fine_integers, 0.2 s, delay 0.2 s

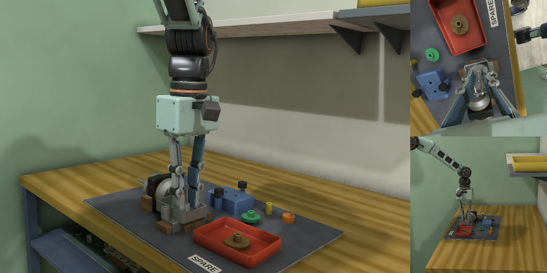R 500 150 58, 0 0 -100, -100 1 0, 20. Base. Camera 95 -313 288, 68 71 -19, 72 -69 3
49982,14951,5759,22027,-22333,5,2026,0,0,0

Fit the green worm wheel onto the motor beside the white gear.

49979,14946,8343,22021,-22337,-3,2030,-1,-1,0
